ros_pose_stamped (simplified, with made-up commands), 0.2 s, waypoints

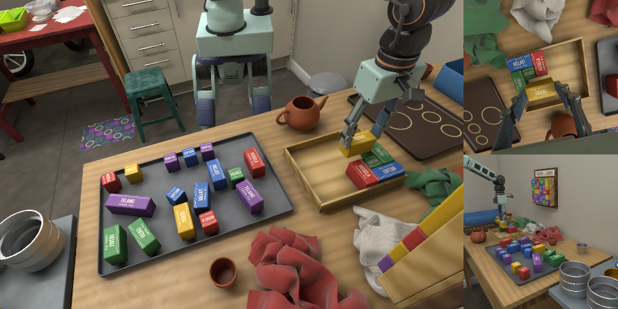R 558 328 913, 0 -1 -100, 32 -95 1, 69. Camera 982 67 1352, -65 -7 -75, -2 100 -8
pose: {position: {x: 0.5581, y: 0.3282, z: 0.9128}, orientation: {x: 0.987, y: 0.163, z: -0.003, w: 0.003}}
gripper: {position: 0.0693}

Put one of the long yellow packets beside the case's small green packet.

pose: {position: {x: 0.5587, y: 0.3285, z: 0.9112}, orientation: {x: 0.987, y: 0.162, z: -0.003, w: 0.003}}
gripper: {position: 0.0662}
